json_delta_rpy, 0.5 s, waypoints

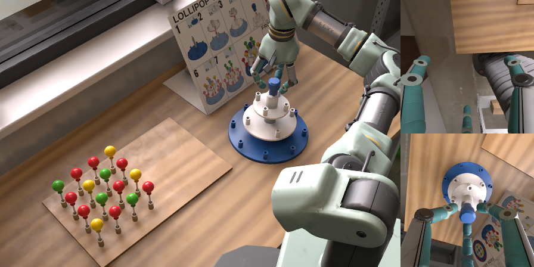R 228 -674 950, 0 0 -100, 83 -56 0, 41, tips 0 -29 146, 25 14 146, -25 14 146. L 415 180 1103, 0 0 -100, 0 -100 0, 142, tips 0 82 147, 71 -41 147, -71 -41 147. Base. Camera 87 348 1887, 21 -64 -74, -95 -31 0

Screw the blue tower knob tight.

{"right": {"position": {"x": -0.4, "y": 0.3, "z": 0.2}, "rotation": {"roll": -0.3, "pitch": 0.1, "yaw": 67.7}, "thumb": {"thumb_x": 0.0, "thumb_y": 0.4, "thumb_z": 0.1}, "index": {"index_x": -0.3, "index_y": -0.3, "index_z": -0.1}, "middle": {"middle_x": 0.4, "middle_y": -0.5, "middle_z": -0.1}}, "left": {"position": {"x": 0.0, "y": 0.1, "z": -0.2}, "rotation": {"roll": -0.1, "pitch": 0.0, "yaw": 0.0}}}
